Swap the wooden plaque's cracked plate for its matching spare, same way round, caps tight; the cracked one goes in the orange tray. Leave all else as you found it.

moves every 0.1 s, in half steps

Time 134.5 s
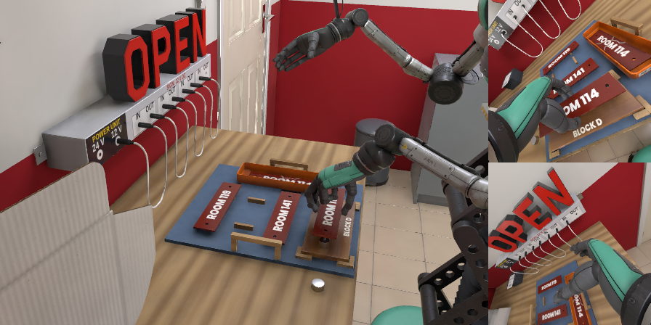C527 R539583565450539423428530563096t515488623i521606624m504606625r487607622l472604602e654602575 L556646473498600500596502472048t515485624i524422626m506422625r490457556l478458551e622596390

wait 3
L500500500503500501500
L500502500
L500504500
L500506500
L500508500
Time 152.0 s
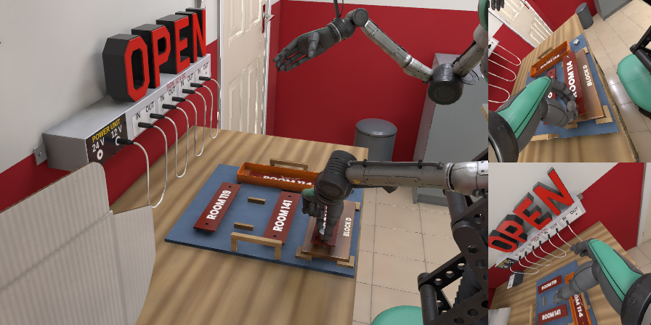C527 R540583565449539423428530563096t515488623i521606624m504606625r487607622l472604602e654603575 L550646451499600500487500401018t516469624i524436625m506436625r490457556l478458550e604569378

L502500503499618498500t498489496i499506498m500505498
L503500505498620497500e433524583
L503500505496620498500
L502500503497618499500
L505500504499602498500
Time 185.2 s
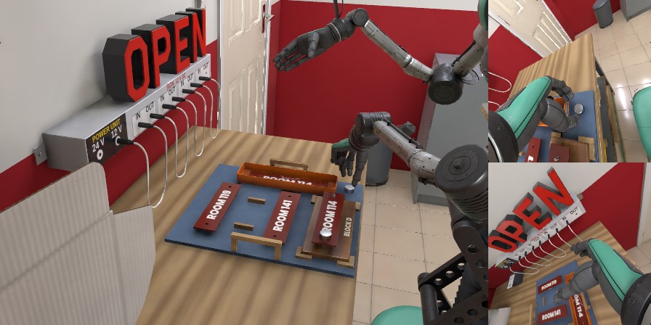C527 R539583565450539423428530563096t515488623i521606624m504606625r487607622l472604602e654602575 L578649515500600500516500401038t516480624i524427625m506427625r490460566l479461559e597593409

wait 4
L500510500
L500522500t499498500i500502500m500503500
L500530500t499492500i500508500m500508500e500504504
L500530500t500497500i500503500m500502500e500502504
L498526501t501494499i500502499m500502499l500500499
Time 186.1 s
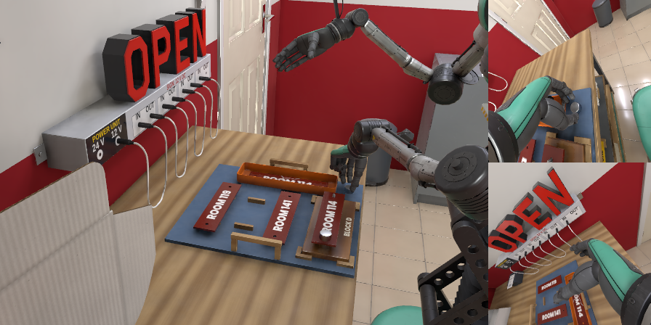C527 R539583565450539423428531563096t515488623i521606624m504606625r487607622l472604602e654602575 L577654515500600500516500401027t515475624i524432625m506432625r490460566l479461559e598593410

L500518500t500499500i500502500m500502500l500500501
Lt500497500i500504500m500504500
L500502500m500504501l500500501
L500500500t500497500i500504500m500504500
Lt500496500
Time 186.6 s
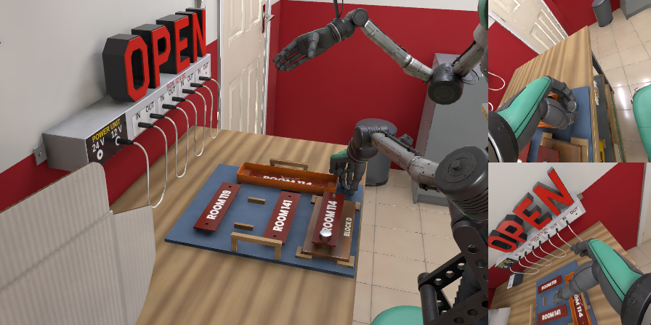C527 R539583565450539423428530563096t515488623i521606624m504606625r487607622l472604602e654602575 L578656515500600500516500401021t515472624i524436625m506436626r490460566l479461560e598594411

L500496500t500497499i500501500m500501499l500500499
L500488500499496498500t501491498i499503499m500503498r500499498l501500497
L500474500500490500500t501487496i499505498m500506497r500500497
L500458500500470500500i499506498m500505498l501500497
L501448497500450500500t501488497i499507498m500506498r500500497l501500497
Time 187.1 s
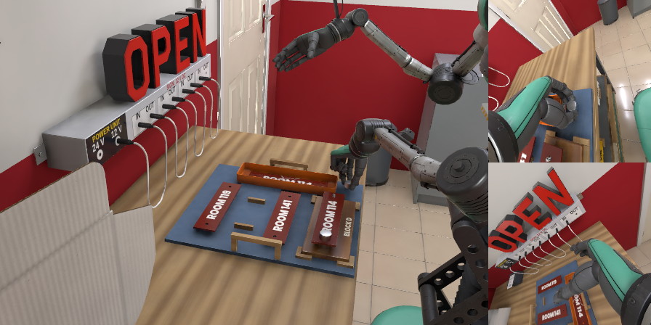C527 R539583565450539423428531563096t515488623i521606624m504606625r487607622l472604602e654602575 L577652515500600500525500403018t515469624i524436625m506438624r491460563l479461557e599594410

L498448497500436500500
L495452491500430500500r499500497l500500498
L490458487500426500500r499500497l500500498
L488462484500426500500
L483468480500426500500r500499498l500499498e524526532
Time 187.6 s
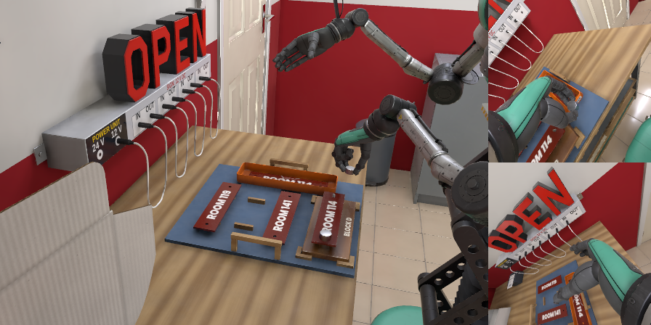C527 R539583565450539423428530563096t515488623i521606624m504606625r487607622l472604602e654602575 L576640513500600501576500435018t515470624i524436625m506438624r490460559l479461553e608602413

L483474475498428501500e520522534
L481480472498428501500e521522539
L481484472499426498500r500499499l500499499e522520545
L477488469499426498500
L476488468497428499500
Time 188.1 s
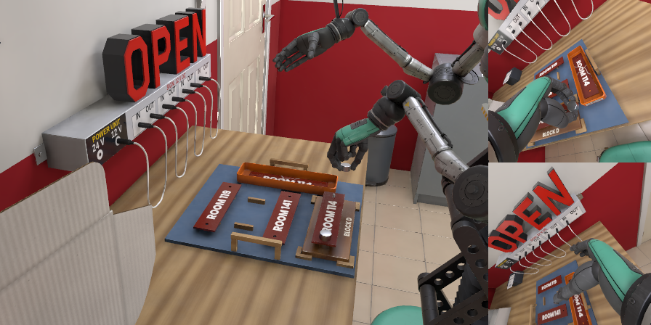C527 R539583565450539423428530563096t515488623i521606624m504606625r487607622l472604602e654602575 L570635505501600501600499494017t515470624i524436625m506438624r490459557l478459552e613607422

L474488464498428501500r500499499l500499499
L473488462498430501500
L474490464497442499500
L479490468497456499500
L484492477500474500500e492498510
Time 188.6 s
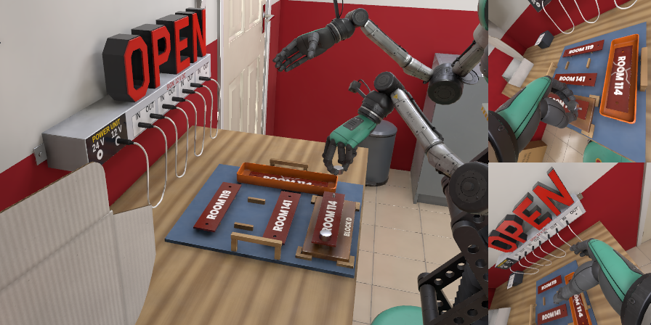C527 R539583565450539423428530563096t515488623i521606624m504606625r487607622l472604602e654602575 L564632496500600500589500546017t515470624i524436625m506438624r490458556l478458551e616609432

L488494484500488500500
L492496491
hold
hold
hold
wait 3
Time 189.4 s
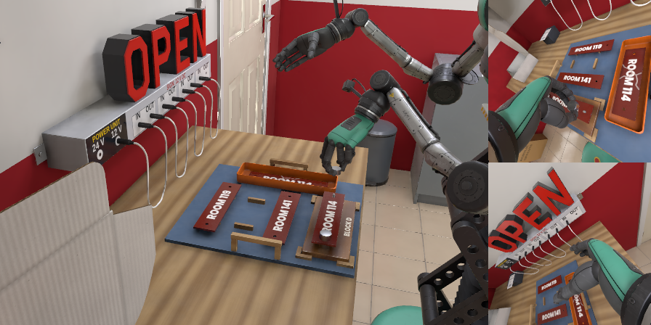C527 R539583565450539423428530563096t515488623i521606624m504606625r487607622l472604602e654602575 L562632494500600500586500551017t515470624i524436625m506438624r490458556l478458551e615608431

L502514499t500488496m500505499r499499499
L503530498
L505546497
L503552498
L502550499
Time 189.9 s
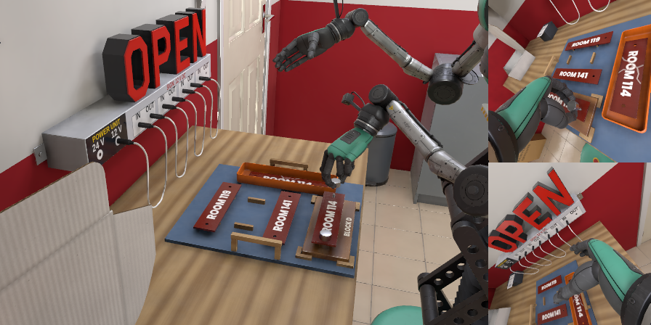C527 R539583565450539423428530563096t515488623i521606624m504606625r487607622l472604602e654602575 L563641494500600500586500551017t515469624i524436625m506438625r490457556l478458551e617609430

L502540499
L500524500
L500512500
L501508502
L501506502
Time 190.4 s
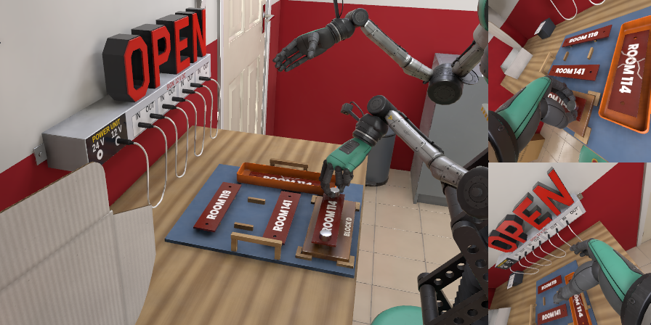C527 R539583565450539423428530563096t515488623i521606624m504606625r487607622l472604602e654602575 L563647494500600500586500551017t514469623i524436625m506437625r490457556l478458551e619610429

L501504502
L501500502
Lt503489497i499507498
hold
L501500502500504500500
L501500502500526500500
L499500503500556500500e483486440
